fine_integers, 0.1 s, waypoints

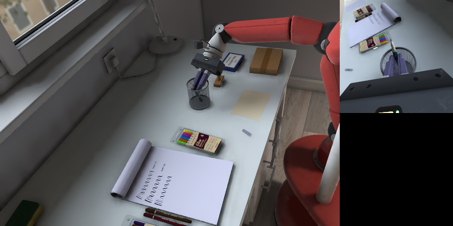R 325 467 85, -40 70 -59, 87 50 0, 10. Camera -479 729 770, 72 -13 -68, -32 -93 -16
32502,46706,8493,-11283,-19577,-5793,960

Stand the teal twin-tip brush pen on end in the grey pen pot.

32506,46681,8567,-11287,-19630,-5772,1960
